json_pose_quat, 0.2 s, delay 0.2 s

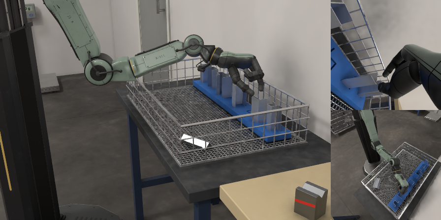R 757 63 163, 50 -47 -73, 84 45 29, 7, tips 20 37 148, 21 75 150, 8 52 86, -13 49 78. Base. Camera 709 -1371 644, -17 92 -36, 98 17 -4
{"arm": {"position": [0.757, 0.063, 0.163], "rotation": [0.364, 0.522, 0.769, -0.056], "gripper": 0.007, "thumb": [0.020, 0.037, 0.148], "index": [0.021, 0.075, 0.150], "middle": [0.008, 0.052, 0.086], "ring": [-0.013, 0.049, 0.078]}, "base": [0.000, 0.000, 0.000]}

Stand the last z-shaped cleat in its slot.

{"arm": {"position": [0.754, 0.061, 0.167], "rotation": [0.360, 0.519, 0.773, -0.056], "gripper": 0.012, "thumb": [0.020, 0.033, 0.148], "index": [0.020, 0.080, 0.150], "middle": [0.008, 0.053, 0.089], "ring": [-0.013, 0.048, 0.079]}}
